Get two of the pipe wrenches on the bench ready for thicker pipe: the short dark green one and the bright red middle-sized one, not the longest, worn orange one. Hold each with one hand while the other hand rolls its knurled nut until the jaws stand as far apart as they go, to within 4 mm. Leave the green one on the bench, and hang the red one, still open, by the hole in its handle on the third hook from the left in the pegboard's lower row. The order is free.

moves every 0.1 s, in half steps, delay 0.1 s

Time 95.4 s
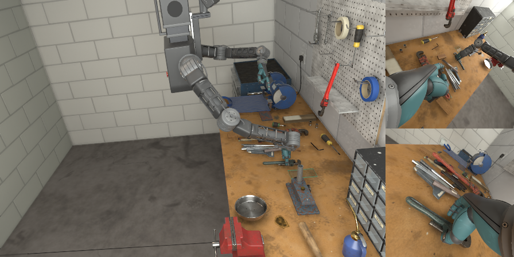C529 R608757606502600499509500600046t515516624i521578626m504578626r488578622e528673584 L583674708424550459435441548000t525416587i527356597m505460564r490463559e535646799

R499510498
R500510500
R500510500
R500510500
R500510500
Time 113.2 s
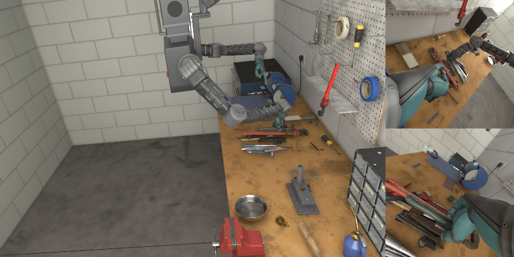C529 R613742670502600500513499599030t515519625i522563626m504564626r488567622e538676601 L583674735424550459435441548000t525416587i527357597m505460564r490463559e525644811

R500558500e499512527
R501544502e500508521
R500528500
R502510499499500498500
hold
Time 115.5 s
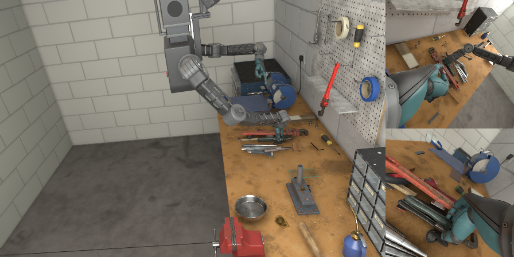C529 R613757671503600500513500599030t515519625i522563626m504564626r488567622e537679607 L583674735424550459435441548000t525416587i527357597m505460564r490463559e525644811

R502500499t501525493i499488496m500493497
Rt500509499i500496499m500498499r500499500
Rt500499500i500501500m500501500r500501500
R499500498t500497500i500503500m500503500r500503500
Rt500496499i500506500m500505500r500506500
Rt500495499i500513499m500511499r500508500
Rt500499500i499510500m500508500
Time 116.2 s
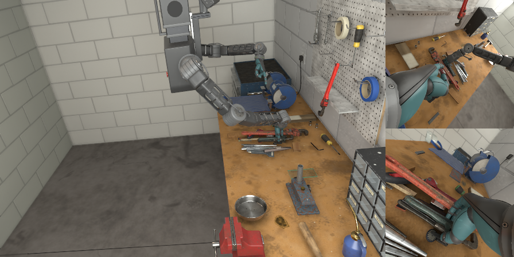C529 R613757670503600500513500599041t515514624i522570626m504569626r488573622e537679607 L583674735424550459435441548000t525416587i527357597m505460564r490463559e525644811

Rt500504500i499505500m500507500r500503500
Rm500506500
R499500502t500504500m499507500
R498500501i500499500
R498500501m499507501
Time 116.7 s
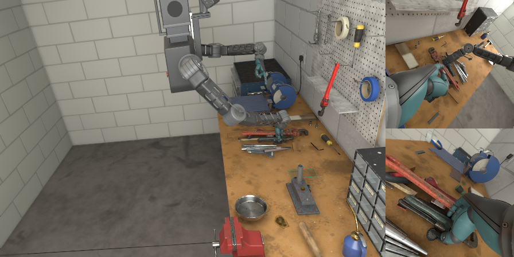C529 R613757670503600500513500599041t515518624i521575626m504572624r488576622e537679607 L583674735424550459435441548000t525416587i527357597m505460564r490463559e525644811

R500498500t500501500m500507501
hold
hold
R499494504m500504501
R499484504
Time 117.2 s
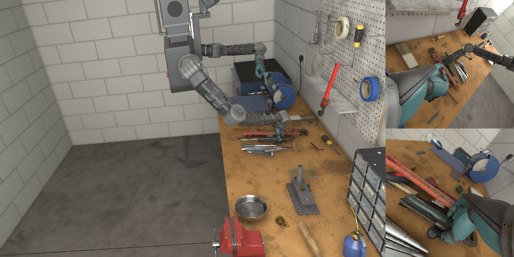C529 R613757669503600500513500599042t515519624i521575626m504576625r488576622e537679606 L583674735424550459435441548000t525416587i527357597m505460564r490463559e525644811

R499470502
R498458501m500501501
R496444495m500497500
R492430494m500496499
R484416488
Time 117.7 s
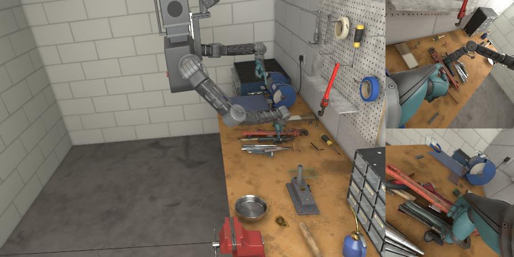C529 R613747669503600500513500599042t515519624i521575626m504577626r488576622e536677600 L583674735424550459435441548000t525416587i527357597m505460564r490463559e525644811

R479406483
R474398480m500499500
R472396481
R472400481
R476408482
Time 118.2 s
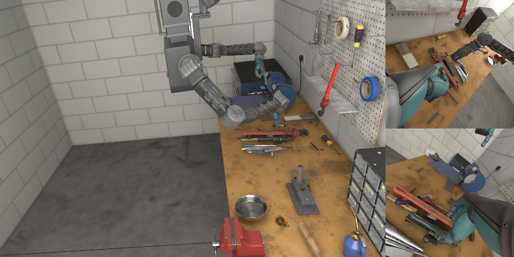C529 R606720664503600500513500599041t515519624i521575626m504575625r488576622e533671586 L583674735424550459435441548000t525416587i527357597m505460564r490463559e525644811

R482430486
R489454491
R493478496
Re502490493
hold
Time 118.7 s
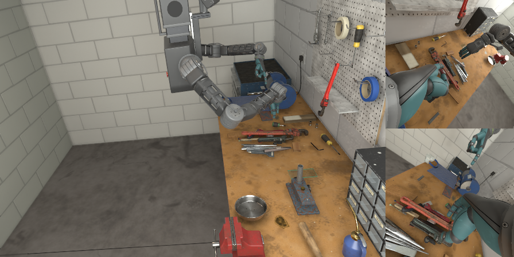C529 R603710662503600500513500599041t515519624i521575626m504575625r488576622e532667581 L583674735424550459435441548000t525416587i527357597m505460564r490463559e525644811

hold
hold
hold
hold
hold
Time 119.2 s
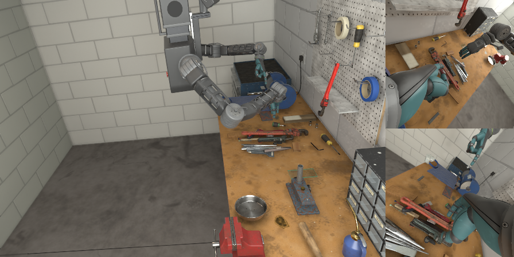C529 R603710662503600500513500599041t515519624i521575626m504575625r488576622e532667581 L583674735424550459435441548000t525416587i527357597m505460564r490463559e525644811

hold
hold
hold
hold
hold
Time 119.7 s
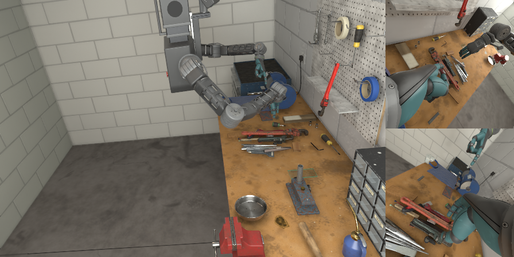C529 R603710662503600500512500599041t515519624i521575626m504575625r488576622e532667581 L583674735424550459435441548000t525416587i527357597m505460564r490463559e525644811

done
